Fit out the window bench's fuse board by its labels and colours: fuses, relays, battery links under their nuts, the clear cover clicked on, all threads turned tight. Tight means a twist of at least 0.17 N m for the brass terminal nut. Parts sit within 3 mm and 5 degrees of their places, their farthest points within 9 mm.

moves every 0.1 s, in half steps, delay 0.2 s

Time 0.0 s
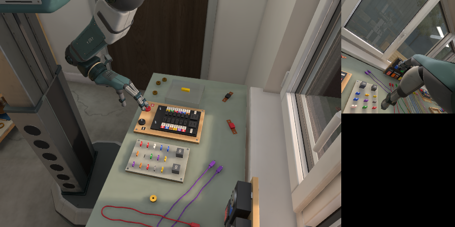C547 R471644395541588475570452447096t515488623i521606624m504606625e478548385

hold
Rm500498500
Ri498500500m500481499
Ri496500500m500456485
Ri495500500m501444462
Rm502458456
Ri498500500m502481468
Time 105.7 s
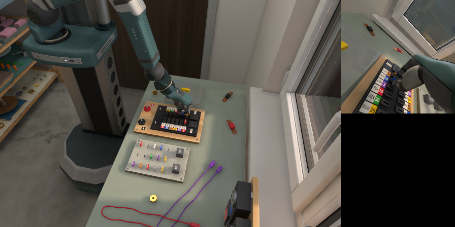C547 R515695433502600499594498466000t513539623i516553625m506546562e455562451

Ri501496499m500499502
Rt502503500i500497499m500499503
Rt501502499i500498499
R500502500t500501500i500499500m500500499
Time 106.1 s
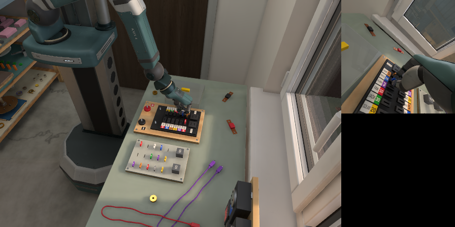C547 R515695434502600499594498466000t513538624i517554625m506545564e455562451

Rt500499500i500501500
Rt500498500i500502500
hold
hold
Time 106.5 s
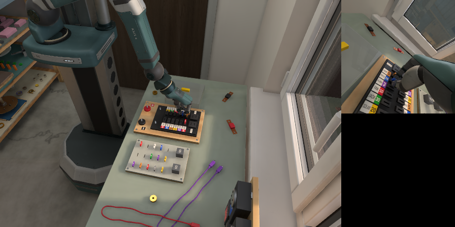C547 R515695434502600499594498466000t513537624i516554625m506545564e455562451

R500500500
Ri499503501
Ri499503501
R500500500i499504501
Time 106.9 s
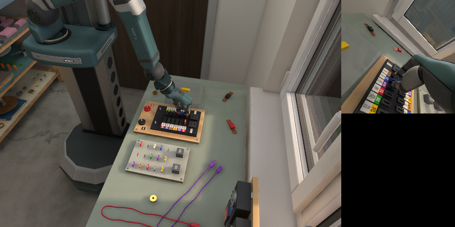C547 R515695434502600499594498466000t513535624i516554625m506545563e455562451

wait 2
Ri499504501
hold
R500498500
R500494500i499505501
R500490500
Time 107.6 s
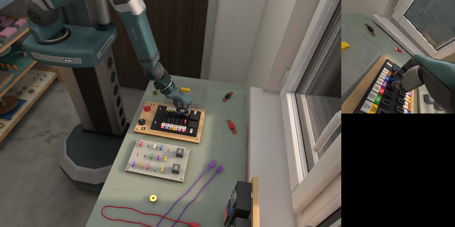C547 R514695434502600499594498466000t513535624i516555625m506545563e455561452

R500486500i500504500
R500486500
R500484500i501500500
R500480500t501501500i500499500m500498503
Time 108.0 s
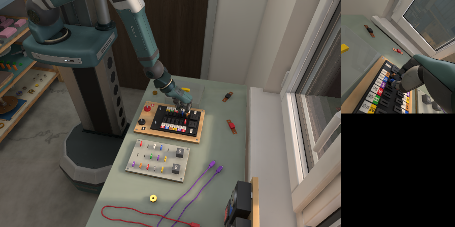C547 R515693434502600499594498466001t513535624i516559625m506545563e454560452

R500482500t502500500m500499507
Rm500499507
hold
Rm500500502
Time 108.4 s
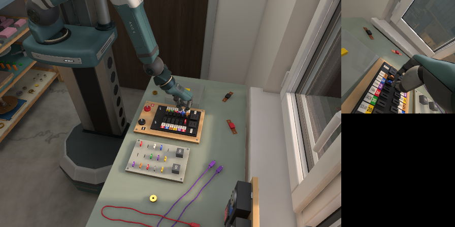C547 R515689434502600499594498466000t514536624i516559625m506543568e452557452

Rm500500502
Rm500500502 B503500500
Rm500500502 B512500500
R498500499m500500502 B524500500
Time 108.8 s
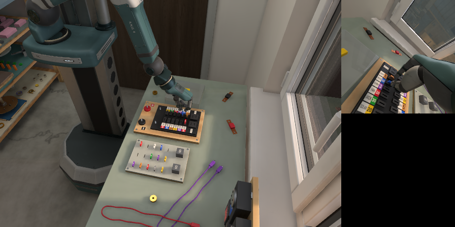C547 R515690434502600499594498466000t515536624i516558625m506543571e452557452

B537500501
B547500501
B555500501
B561500501
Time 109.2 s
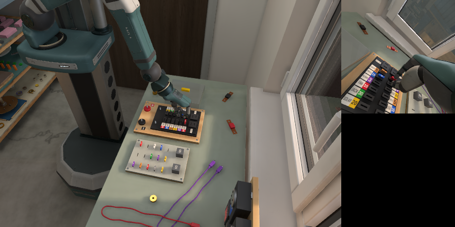C547 R512690422502600499594498466000t515536624i516558625m506543574e450557443

B564500501
B565500501
B561500500
B556500500
